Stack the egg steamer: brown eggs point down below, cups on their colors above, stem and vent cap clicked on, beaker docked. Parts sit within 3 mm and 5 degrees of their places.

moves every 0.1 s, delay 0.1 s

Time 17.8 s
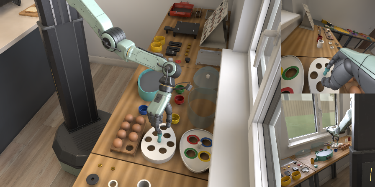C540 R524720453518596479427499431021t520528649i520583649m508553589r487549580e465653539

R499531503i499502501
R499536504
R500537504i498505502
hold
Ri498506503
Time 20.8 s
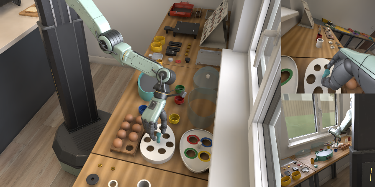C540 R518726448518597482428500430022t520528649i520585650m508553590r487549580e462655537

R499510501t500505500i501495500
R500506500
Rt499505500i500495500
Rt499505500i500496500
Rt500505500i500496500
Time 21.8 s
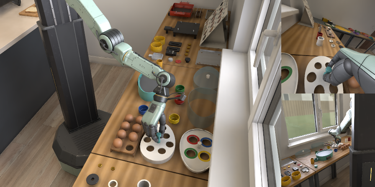C540 R518729448518597482428500430001t520542649i521572650m508553590r487549580e463654537

Rt500500499i500497500
Rt501507498i501494498m500500499r500500499
Rt501514495i502487495m500499496r500500496
Rt502520493i503483493
Rm500500496r500500496
Ri503483494m500500496r500500497
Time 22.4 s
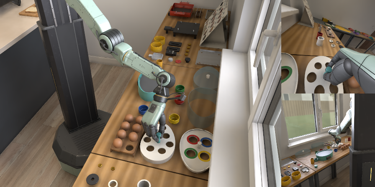C540 R518729449518597482428500430000t519544648i522569650m508552586r487549576e463654537

Rm500500496r500500497
R500497500m500500496r500501497
R500487501
R500476502500498500500i502482493m500500496r500501497
R499473506500494500500
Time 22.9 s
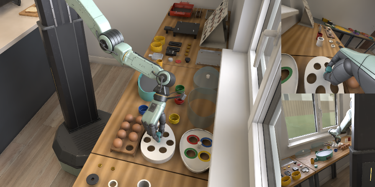C540 R518725449518597482429500430000t519545648i522569650m508552580r487550571e461657538

R499474510500491500500m500501497r500501497
R499476512500490500500
R499476512499490500500
R499479515500487500500
R500481520500482500500
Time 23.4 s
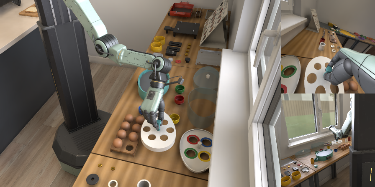C540 R518711455521596485442500418000t519545648i521569650m508553577r486551568e453667546

R499482524500479500500
R498483528499475500500
R498484533499471500500
R499487537500468500500
R500489537500467500500
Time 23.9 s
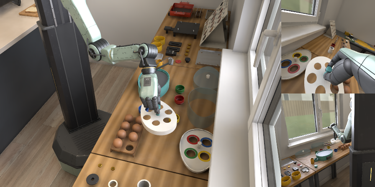C540 R517701471526597495487498401000t519545648i521569650m508553577r487551568e439679557

R500492537500467499500t504517494m500501499r500501499
R500494537501467499500
R500495538501467499500
R500496538501467499500
R501498538501467499500
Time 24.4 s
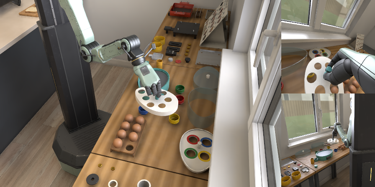C540 R517697493524597511548498412000t519545648i522569650m508554576r486552567e428684563

R501499538501467499500
R501500538501467499500
R501501538501467499500
R501502539501467500500
R501503539502467500500
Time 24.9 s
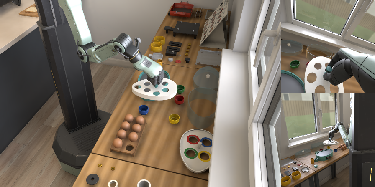C540 R517697515514597522591496458000t519545648i522569650m508554576r486552567e425685564

R502504539502467500500
R502505540502466500500
R502506540502467500500
R502507540502467500500
R501510541502467500500
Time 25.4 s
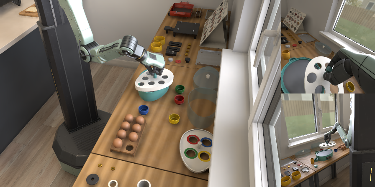C540 R516700538498596527598496520000t519545648i522569650m508554576r486552567e431683562

R502512542502467500500
R502515536502472501500
R501519527501479501500
R501515516501488500500
R500506506501495500500
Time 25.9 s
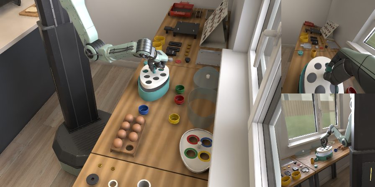C540 R516708556485596523575496566000t519545648i522569650m508554576r486552567e437681564

hold
R500500500
hold
hold
hold
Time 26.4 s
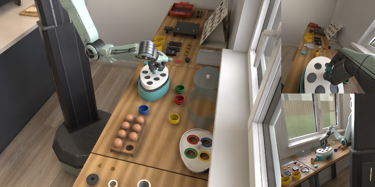C540 R516709557484596524574495567000t519545648i522569650m508554576r486552567e437681564

R499500500501501500500
R498501499502502499500
R497502499503503498500
R498503500
R499504500501501500500
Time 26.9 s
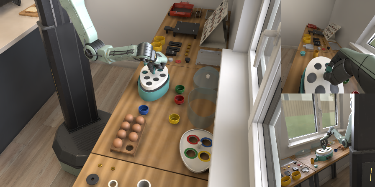C540 R515710557487595527576492565000t519545648i522569650m508554576r486552567e435682564

R500506500
R500506499
R500505498
R499504498
R499505499
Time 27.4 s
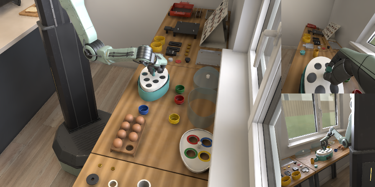C540 R515713556487595528576492564000t519545648i522569650m508554576r486552567e434682564

R500506500499500500500
R501506502497500501500
R501506504495500501500
R501504503496500501500
hold
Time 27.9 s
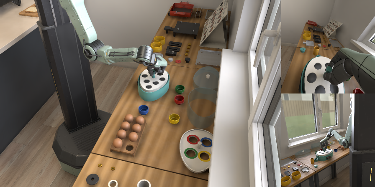C540 R516716557485596523576496565000t519545648i522569650m508554576r486552567e434683566

hold
hold
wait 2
R499500500t502509498i502491497
R499501500t499500500i500499500
R500501500t500499500i500501500
